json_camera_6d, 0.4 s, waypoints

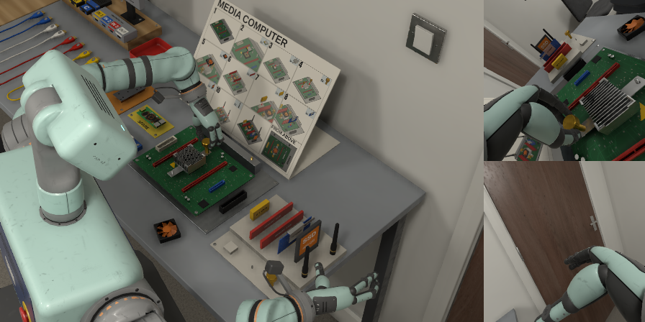R 183 197 1271, 34 -39 86, 94 16 -30, 81, tips 13 -10 103, 18 89 104, 3 90 105. L -85 -49 1774, -1 69 72, -73 -50 47, 20, tips 13 -22 105, 17 -55 106, 3 -53 105. Base. Camera 1306, 1 -69 -72
{"right": {"position": [0.183, 0.197, 1.271], "rotation": [0.022, -0.908, -0.418, 0.940, 0.161, -0.301], "gripper": 0.081, "thumb": [0.013, -0.010, 0.103], "index": [0.018, 0.089, 0.104], "middle": [0.003, 0.090, 0.105]}, "left": {"position": [-0.085, -0.049, 1.774], "rotation": [-0.684, 0.523, -0.509, -0.730, -0.495, 0.471], "gripper": 0.020, "thumb": [0.013, -0.022, 0.105], "index": [0.017, -0.055, 0.106], "middle": [0.003, -0.053, 0.105]}, "base": [0.000, 0.000, 0.000]}

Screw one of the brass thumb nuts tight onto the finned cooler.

{"right": {"position": [0.183, 0.197, 1.270], "rotation": [0.022, -0.908, -0.419, 0.940, 0.162, -0.301], "gripper": 0.081, "thumb": [0.013, -0.010, 0.103], "index": [0.018, 0.089, 0.104], "middle": [0.003, 0.090, 0.105]}, "left": {"position": [-0.086, -0.048, 1.774], "rotation": [-0.671, 0.529, -0.519, -0.741, -0.486, 0.463], "gripper": 0.003, "thumb": [0.013, -0.032, 0.102], "index": [0.017, -0.046, 0.104], "middle": [0.003, -0.048, 0.104]}, "base": [0.000, 0.000, 0.000]}
